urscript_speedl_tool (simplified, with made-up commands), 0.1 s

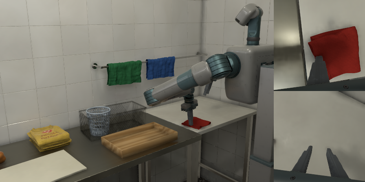R 556 550 2137, -22 96 16, 57 -1 82, 46. L 368 685 1800, 11 99 9, 75 -14 65, 0. Base. Camera 710, -1 24 97, 100 2 0

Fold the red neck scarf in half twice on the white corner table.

right: speedl(in_tool([0.000, 0.000, 0.000, 0.00, 0.00, 0.00]), a=5)
right: rq_move(164)
left: speedl(in_tool([-0.003, 0.003, -0.030, 0.00, 0.00, 0.00]), a=5)
left: rq_move(255)
set_base([0.000, 0.000, 0.00])
